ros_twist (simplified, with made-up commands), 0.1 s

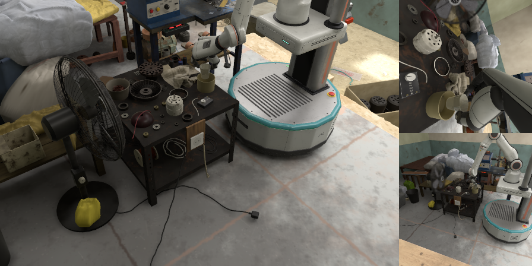R 493 -84 539, -35 -37 -86, 72 -69 1, 27, tips 21 33 177, 21 100 178, 9 62 95, -14 59 84, -31 58 76. Camera 1324 1106 1447, -41 -61 -68, -84 55 1

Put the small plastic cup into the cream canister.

twist: {linear: {x: -0.004, y: 0.006, z: -0.098}, angular: {x: 0.00, y: 0.00, z: 0.00}}
gripper: {position: 0.012}
thumb: {thumb_x: 0.000, thumb_y: 0.000, thumb_z: 0.000}
index: {index_x: 0.000, index_y: 0.000, index_z: 0.000}
middle: {middle_x: 0.000, middle_y: 0.000, middle_z: 0.000}
ring: {ring_x: 0.000, ring_y: 0.000, ring_z: 0.000}
little: {little_x: 0.000, little_y: 0.000, little_z: 0.000}
